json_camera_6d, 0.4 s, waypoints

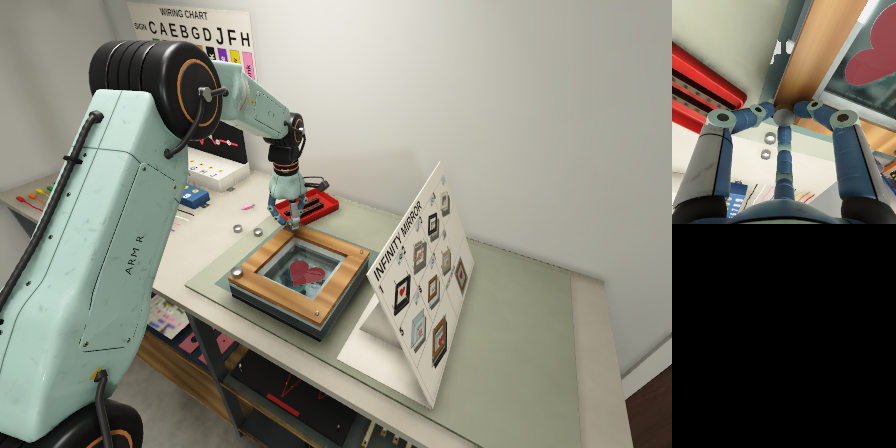R -121 -9 843, -2 79 61, -60 47 -64, 26, tips 0 -21 146, 19 11 146, -17 11 147. Base. Camera 1445, 3 -79 -61
{"arm": {"position": [-0.121, -0.009, 0.843], "rotation": [0.797, 0.380, -0.470, -0.604, 0.473, -0.641], "gripper": 0.026, "thumb": [0.000, -0.021, 0.146], "index": [0.019, 0.011, 0.146], "middle": [-0.017, 0.011, 0.147]}, "base": [0.000, 0.000, 0.000]}

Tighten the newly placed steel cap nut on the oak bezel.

{"arm": {"position": [-0.121, -0.009, 0.843], "rotation": [0.895, 0.285, -0.342, -0.445, 0.536, -0.718], "gripper": 0.028, "thumb": [0.000, -0.021, 0.146], "index": [0.019, 0.011, 0.146], "middle": [-0.019, 0.011, 0.147]}, "base": [0.000, 0.000, 0.000]}
